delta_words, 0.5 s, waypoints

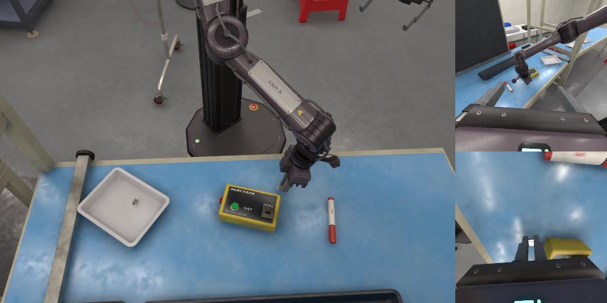R 174 892 486, -22 97 -10, 0 -10 -100, 11. L 390 509 754, -64 43 -63, -67 8 74, 110. Camera 923, 0 83 56, 100 -1 0

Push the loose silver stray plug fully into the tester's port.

R left 8 up 34 near 7 tipnear 23 cw 23 tipright 3 close 11 L right 0 tipaway 0
